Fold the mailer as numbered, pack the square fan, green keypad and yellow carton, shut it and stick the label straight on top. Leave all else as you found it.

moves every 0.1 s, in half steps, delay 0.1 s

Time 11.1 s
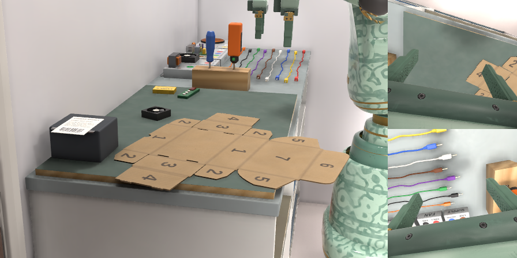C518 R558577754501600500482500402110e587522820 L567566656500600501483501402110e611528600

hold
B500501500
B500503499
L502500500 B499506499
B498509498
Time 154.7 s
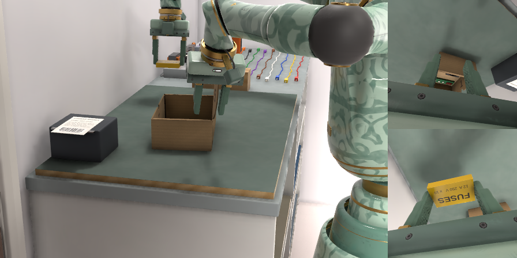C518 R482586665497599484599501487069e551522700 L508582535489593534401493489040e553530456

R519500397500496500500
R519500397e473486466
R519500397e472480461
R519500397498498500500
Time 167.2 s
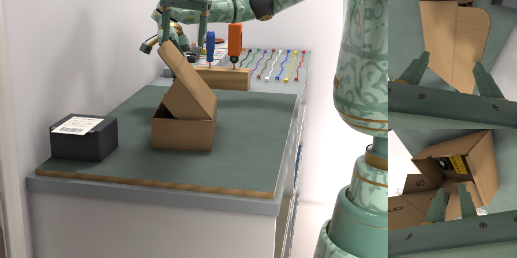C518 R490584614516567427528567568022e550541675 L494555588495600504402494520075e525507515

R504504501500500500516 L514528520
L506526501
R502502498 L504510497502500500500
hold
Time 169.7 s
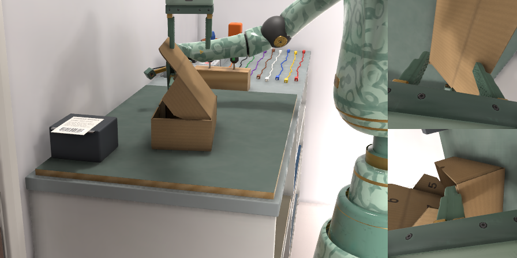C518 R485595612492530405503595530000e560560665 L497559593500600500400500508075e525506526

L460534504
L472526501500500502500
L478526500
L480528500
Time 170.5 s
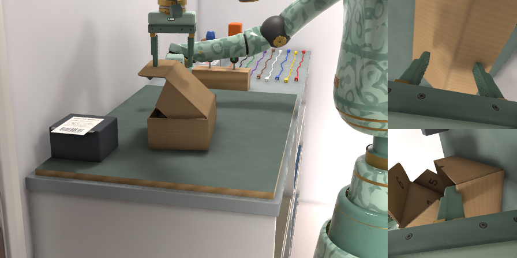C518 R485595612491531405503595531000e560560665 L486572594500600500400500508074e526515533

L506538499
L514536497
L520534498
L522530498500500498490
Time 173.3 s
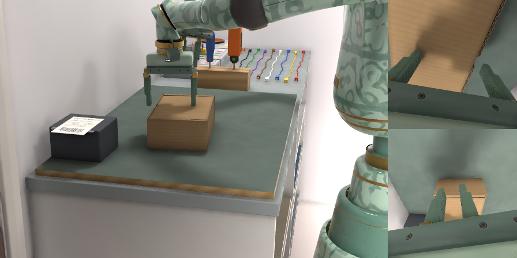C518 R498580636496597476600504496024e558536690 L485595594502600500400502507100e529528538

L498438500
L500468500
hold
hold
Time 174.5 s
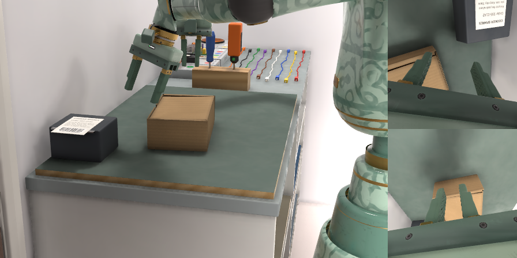C518 R498580635499597476600500492024e558536690 L468582566462592494423472558068e527522508

L447484417501548538500
L448484418505548536500
L448484420507548535500e550502411
L455486427509546535500e545498428
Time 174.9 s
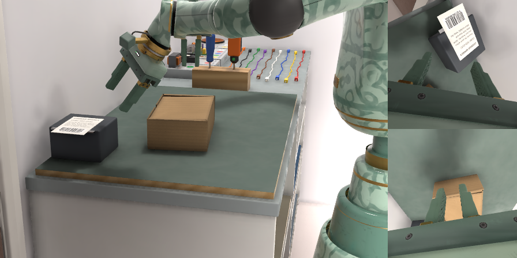C518 R498580635498597476600500492024e558536690 L454579546438577517464453581068e538525481

L473488454506528521500e529498458
L490494482503510507500
hold
hold
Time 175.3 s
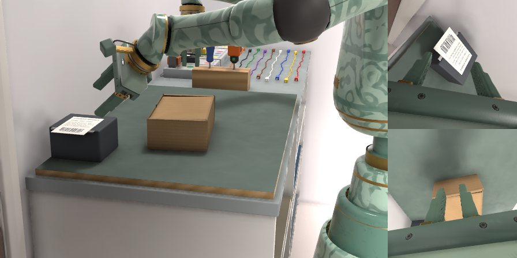C518 R498580635499597476600500492024e558536690 L449577537432567531485447583068e542524476

L498512498510498522500e524544489
L495520497521498545500e552596484
L497524494525498554500e569626497
L495522495525498554500e576638524
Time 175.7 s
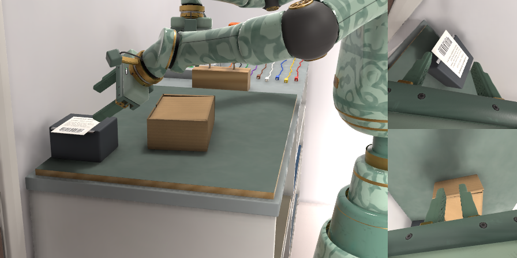C518 R498580635499597476600500492024e558536690 L448579537420548536497437578068e550541474

L485532497519498545500e562632555
L466544503512498528500e527600584
L452544515507498515500e493560591
L450530524
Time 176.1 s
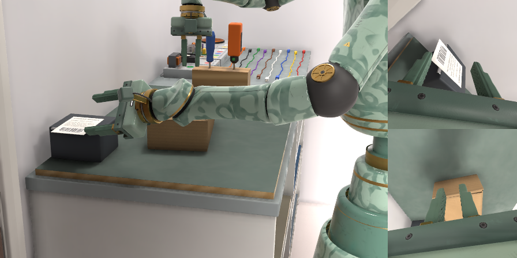C518 R498580635498597476600500492024e558536690 L443587538411520541515429569068e556561489

L461514520502498502460
L482502510500500502460
L496500503500500500460
L500498500500500500464
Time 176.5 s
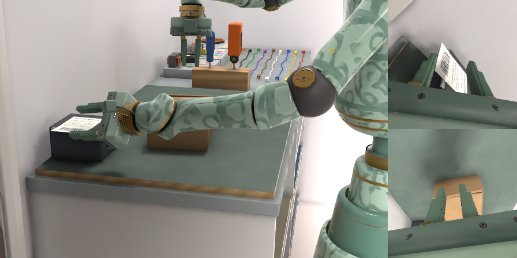C518 R498580635498597476600500493024e557536690 L436590541410518541517429568035e552561496

hold
hold
hold
hold
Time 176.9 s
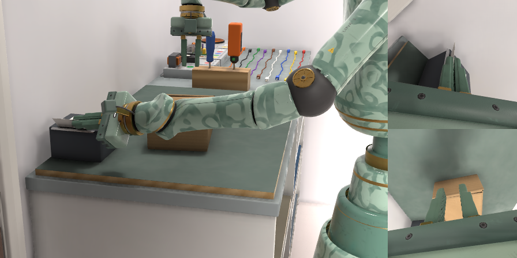C518 R498580635499597476600500493024e558536690 L436589542410518541517429568000e552561496

L504472509
L506446519
L507436525
L511436526
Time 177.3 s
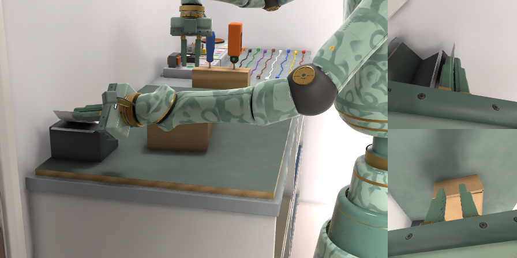C518 R498580635499597476600500493024e558536690 L437582544410518541517429569000e551558492

L524436528
L541438533500498500500
L561464541506496499500
L575496549509496496500
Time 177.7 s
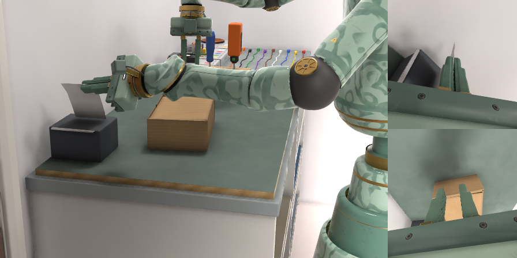C518 R498580635499597476600500493024e557536690 L444569551410518539516429568000e554557487

L579510552511494496500
L579510550514494497500
L579510550514494499500
R501500494 L579510550512494500500
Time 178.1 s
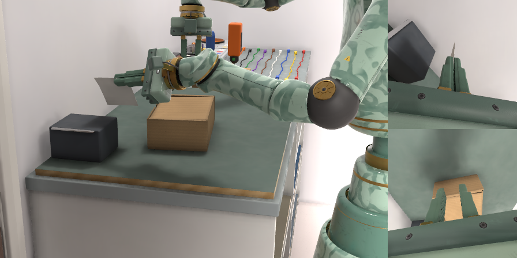C518 R498580635499597476600500493024e558536690 L459571561409518538511423563000e562566490

R499506462 L579510550512494498500e556546538
R496510427502502500500 L579510552514492499500e561544543
R495512411 L579510550514492499500e567542550
R495512409502502502500 L581510552514494499500
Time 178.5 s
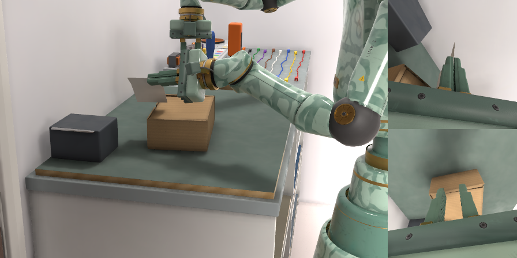C518 R497582625499597477600499492024e552537682 L479574573407515534507416555000e579579501

R495512413502502502500 L581510552512494500500
R497510419502502502500 L574510547510494500500
R498506449 L544504528508496500500
L514500510
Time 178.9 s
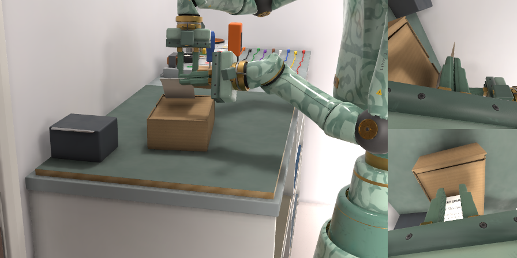C518 R496584607498598479600500491024e547538670 L495576583406513532504412547000e593584511

hold
hold
L502516500498502502500
L504532499498504502500
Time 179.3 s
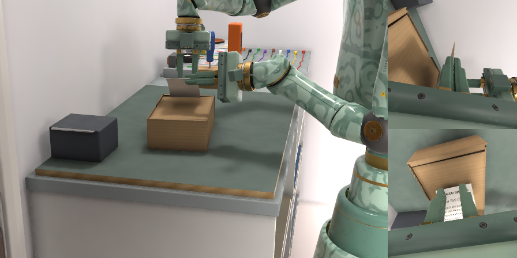C518 R496585606498598479600500490024e547538670 L495576583406513531504412546000e593584511

L502538489502502500500
R499502496502500500500 L500536480504500499500
R497518476512500498500 L498534480504500499500
R496532458520500498500 L499532484504500501500
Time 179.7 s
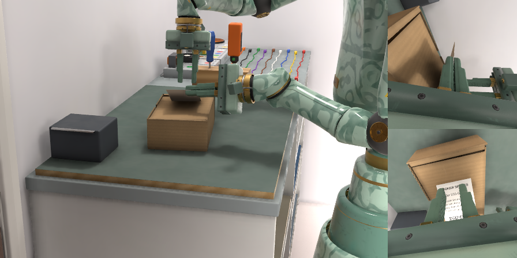C518 R496585606498598479600500490024e547538670 L496583581406512533505411546000e595584509

R496540458516502499500 L500530488504500501500
R499540472 L501524494504500499500
R500534488502500500500 L502512500
R501524496 L502502500500500500513
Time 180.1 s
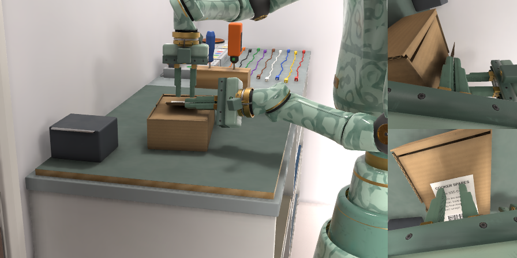C518 R495594598499599489599500490024e544540657 L495590579406511533505410543000e598584508

R502512498 L500496500
L506494497
R500506500 L538488485
R500504500 L566482473
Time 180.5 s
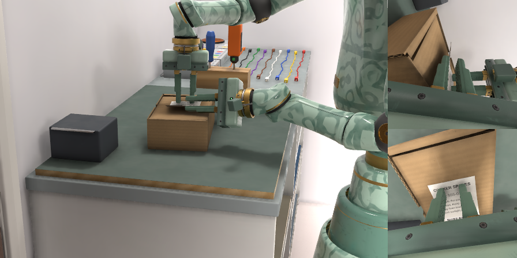C518 R495595598500599490600499490024e544541657 L497589578406511533505410542013e601584506

R502492498 L541482461
R500480490 L499484453
R495484464 L478486449
R494498440 L478486447
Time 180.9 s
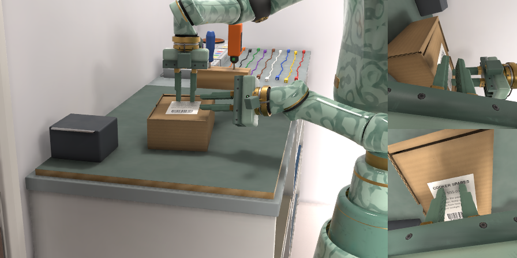C518 R495594597500599490600499490024e543540657 L504586571406511533505410543013e605582499

R497512454 L480488447
R501516482 L480488451
R500500498 L489492474
R500480490 L497496493
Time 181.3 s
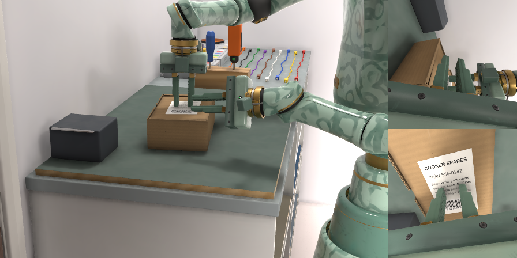C518 R494595588500600490600499490024e542540648 L499584559406511533505410542013e602579490

R497480454
R493492424
R495512442
R500526478
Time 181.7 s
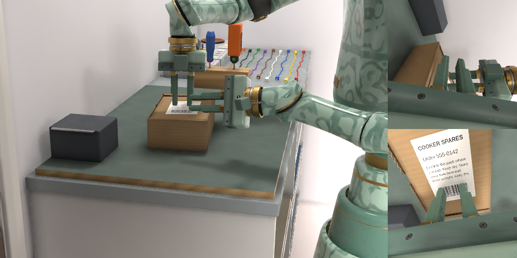C518 R493593579500599490600499490024e541537640 L498583559406511533505410542013e602578489

R500520500
R500506502
hold
hold
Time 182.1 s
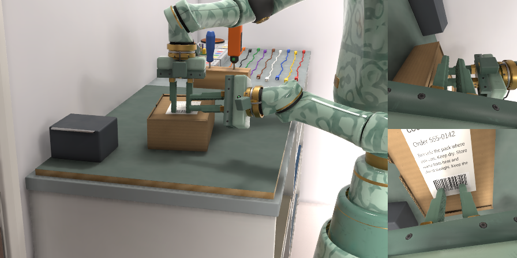C518 R493595576500599490600499490024e541538636 L498583559406511533505410543013e602578489

R501464506 L485488466500500500540
R503426514498500500500 L472476430500500500540
R504422540496500501500 L468468417500500500540
R507440570494500501540 L468468417500500500540
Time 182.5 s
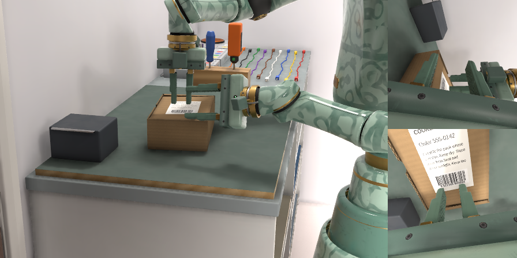C518 R493588578499599489600500490024e540535639 L495581551406511533505410542053e600575483

R511458590492500502540 L466468421500500500540
R513466597492500500540 L466470419500500500514
R512472595494500499540 L468472419
R512472595494500499536 L471472422
